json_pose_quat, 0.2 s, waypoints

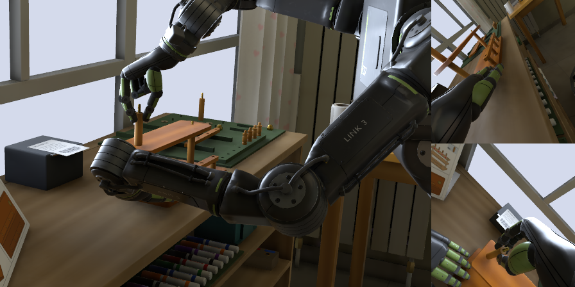R 517 -62 168, 0 0 -100, 98 -18 0, 3, tips 11 37 123, 24 55 126, 4 55 125, -10 43 56, -22 42 51. L 485 49 -22, -3 -22 -98, 20 96 -22, 29, tips 56 -104 74, 27 -143 97, 4 -154 101, -18 -144 98, -40 -123 85. Base. Camera 372 1247 469, 0 -97 -26, -100 -1 6
{"right": {"position": [0.517, -0.062, 0.168], "rotation": [0.002, 0.769, 0.639, 0.001], "gripper": 0.003, "thumb": [0.011, 0.037, 0.123], "index": [0.024, 0.055, 0.126], "middle": [0.004, 0.055, 0.125], "ring": [-0.010, 0.043, 0.056], "little": [-0.022, 0.042, 0.051]}, "left": {"position": [0.485, 0.049, -0.022], "rotation": [0.002, -0.099, -0.989, 0.110], "gripper": 0.029, "thumb": [0.056, -0.104, 0.074], "index": [0.027, -0.143, 0.097], "middle": [0.004, -0.154, 0.101], "ring": [-0.018, -0.144, 0.098], "little": [-0.040, -0.123, 0.085]}, "base": [0.000, 0.000, 0.000]}

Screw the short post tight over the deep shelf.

{"right": {"position": [0.517, -0.062, 0.167], "rotation": [0.002, 0.836, 0.549, -0.002], "gripper": 0.000, "thumb": [0.023, 0.064, 0.111], "index": [0.021, 0.040, 0.119], "middle": [0.005, 0.046, 0.121], "little": [-0.021, 0.041, 0.051]}, "left": {"position": [0.485, 0.053, -0.033], "rotation": [0.010, -0.090, -0.993, 0.079], "gripper": 0.015, "thumb": [0.056, -0.103, 0.076], "index": [0.026, -0.139, 0.102], "middle": [0.004, -0.139, 0.115], "ring": [-0.019, -0.141, 0.101], "little": [-0.040, -0.124, 0.084]}, "base": [0.000, 0.001, 0.000]}
